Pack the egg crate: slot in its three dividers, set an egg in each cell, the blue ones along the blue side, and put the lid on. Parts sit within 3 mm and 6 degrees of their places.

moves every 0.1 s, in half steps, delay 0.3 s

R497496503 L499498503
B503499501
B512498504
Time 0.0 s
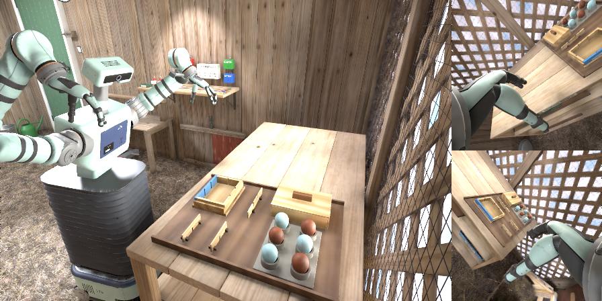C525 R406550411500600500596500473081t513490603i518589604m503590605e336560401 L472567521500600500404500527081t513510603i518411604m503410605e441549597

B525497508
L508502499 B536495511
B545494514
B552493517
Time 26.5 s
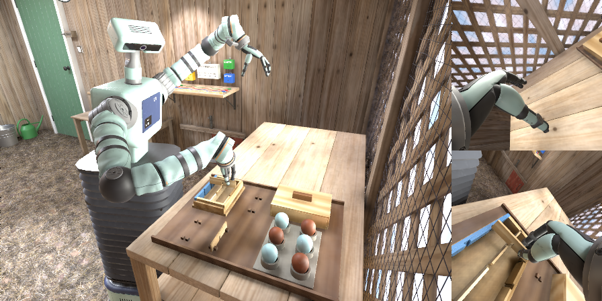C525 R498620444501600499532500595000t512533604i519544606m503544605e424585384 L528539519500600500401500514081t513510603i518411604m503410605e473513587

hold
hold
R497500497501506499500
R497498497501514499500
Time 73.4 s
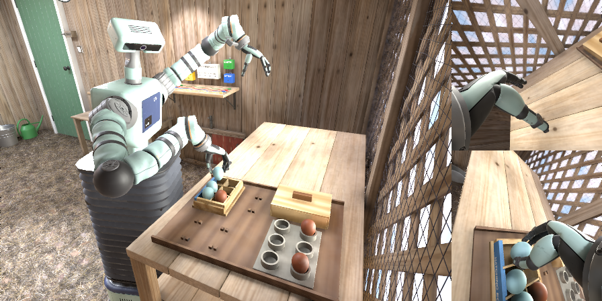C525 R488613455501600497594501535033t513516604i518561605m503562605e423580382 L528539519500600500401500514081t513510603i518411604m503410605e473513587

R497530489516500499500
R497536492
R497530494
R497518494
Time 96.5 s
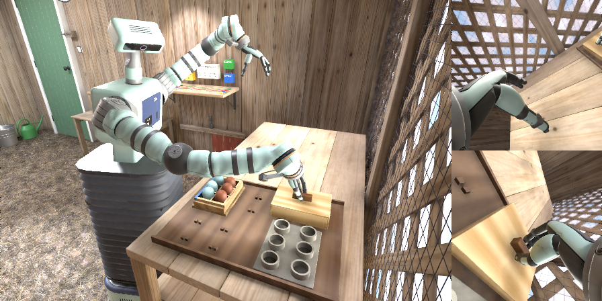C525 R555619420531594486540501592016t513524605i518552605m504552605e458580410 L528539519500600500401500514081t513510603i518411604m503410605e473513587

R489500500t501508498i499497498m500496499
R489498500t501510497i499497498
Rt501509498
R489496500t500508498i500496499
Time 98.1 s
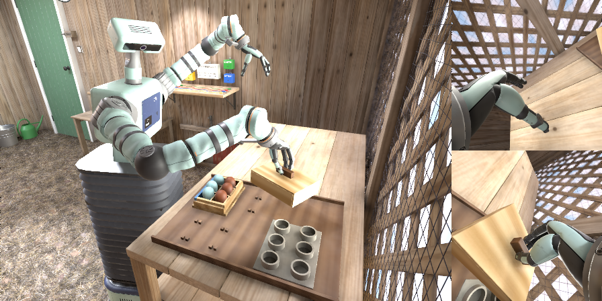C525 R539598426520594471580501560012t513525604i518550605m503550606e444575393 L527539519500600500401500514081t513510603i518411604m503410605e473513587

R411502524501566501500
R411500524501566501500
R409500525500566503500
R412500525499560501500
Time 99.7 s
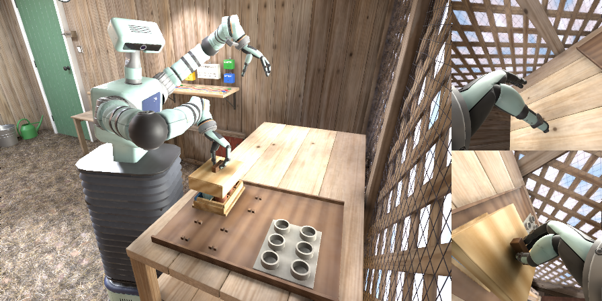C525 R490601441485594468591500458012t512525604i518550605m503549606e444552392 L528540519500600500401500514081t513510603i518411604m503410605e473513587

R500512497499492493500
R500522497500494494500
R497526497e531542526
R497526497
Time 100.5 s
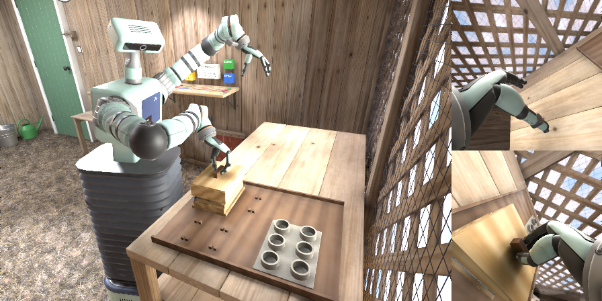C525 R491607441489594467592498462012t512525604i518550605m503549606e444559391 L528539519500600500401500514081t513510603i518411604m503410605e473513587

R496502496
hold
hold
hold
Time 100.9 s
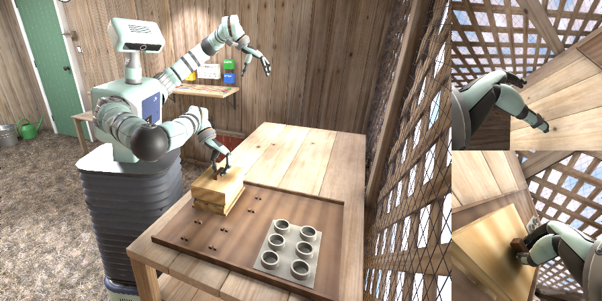C525 R491608442489594467592497462012t512525604i518550605m503549606e444560391 L528539519500600500401500514081t513510603i518411604m503410605e473513587

R499502499499500499500
R499506499
R497510497
R497510497
R497510497
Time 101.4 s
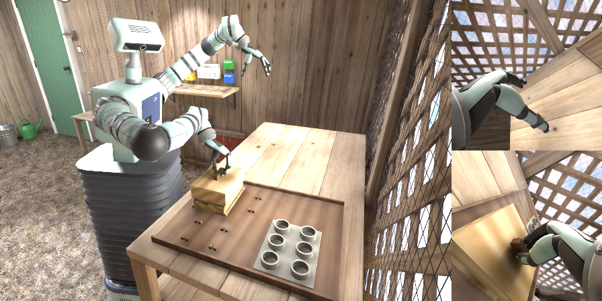C525 R491609442489594467592497462012t512525604i518550605m503549606e444560391 L528539519500600500401500514081t513510603i518411604m503410605e473513587

R497510497
R497508497
hold
R497502497
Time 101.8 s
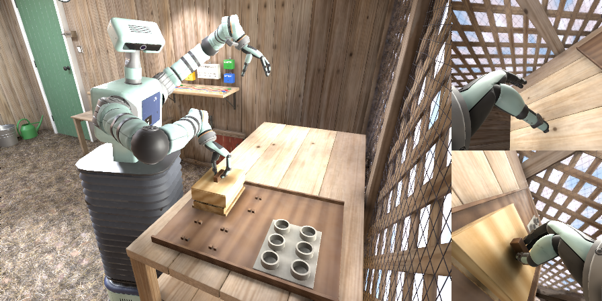C525 R491611442489594467592497462012t512525604i518550605m503549606e445562392 L528539519500600500401500514081t513510603i518411604m503410605e473513587

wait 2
R496502496t499505499i500497499m500497499
R496504496t500502500i500499500m500499500
Rt500499500i500501500m500501500
Rt500499500i500502500m500501500
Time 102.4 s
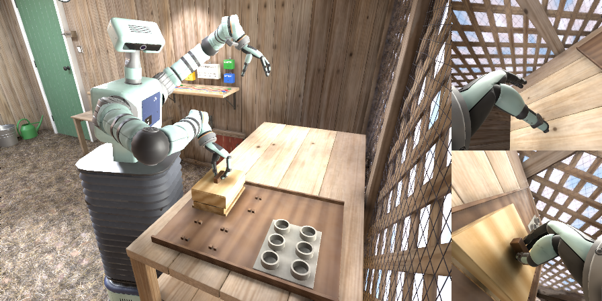C525 R491611442489594467592497462012t512525604i518550605m503549606e445563392 L528539519500600500401500514081t513510603i518411604m503410605e473513587

Rt500498500i500502500m500502500
R497500497t500498500i500503500m500503500
R497490497t500495500i500507500m500507500
R497476497t500490500i500512500m500513500
R497452497t500487500i500515500m500515500
R497434497t501491500
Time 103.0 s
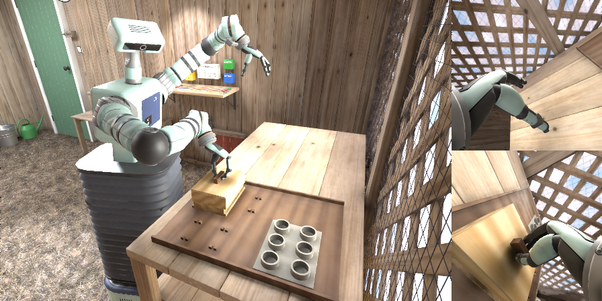C525 R491612442489594467592497462017t512522605i518552606m503552606e444563392 L528539519500600500401500514081t513510603i518411604m503410605e473513587

R497428497
R496432496
R496448496e525460528
R497464497
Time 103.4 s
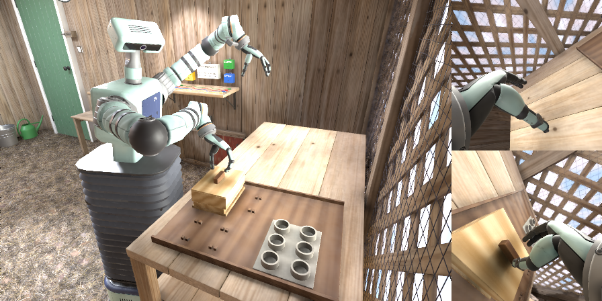C525 R491602442490594467592497462043t512511605i518567606m503567606e444554391 L528539519500600500401500514081t513510603i518411604m503410605e473513587

R497482497
hold
hold
hold
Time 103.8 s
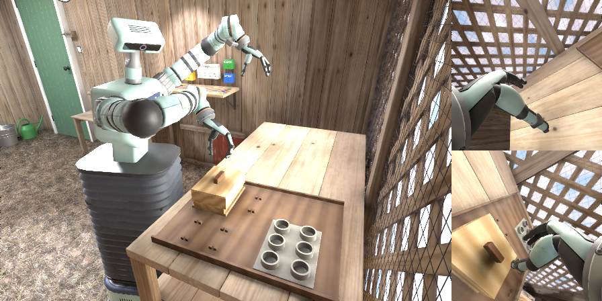C525 R491591442490594467592497462046t513510605i518569606m503569606e442544392 L528539520500600500401500514081t513510603i518411604m503410605e473513587

hold
hold
hold
hold
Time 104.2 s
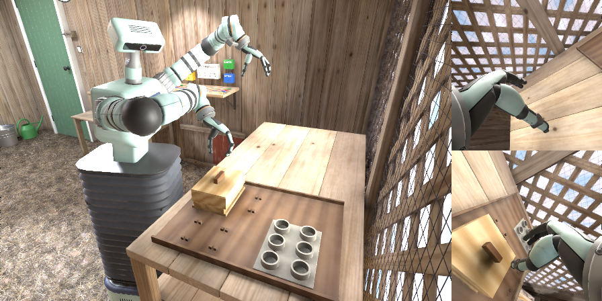C525 R491589442490594467592497462046t513510605i518569606m503569606e442543392 L528539519500600500401500514081t513510603i518411604m503410605e473513587

hold
hold
hold
hold
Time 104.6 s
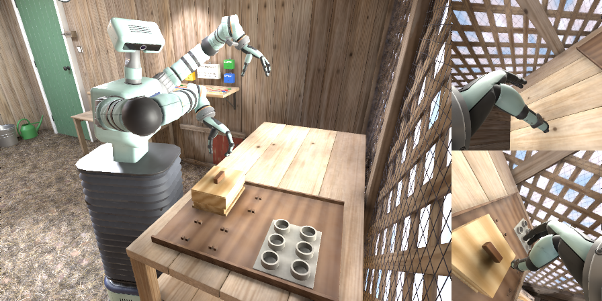C525 R491589442489594467592497462046t513510605i518569606m503569606e442543392 L528539519500600500401500514081t513510603i518411604m503410605e473513587

done
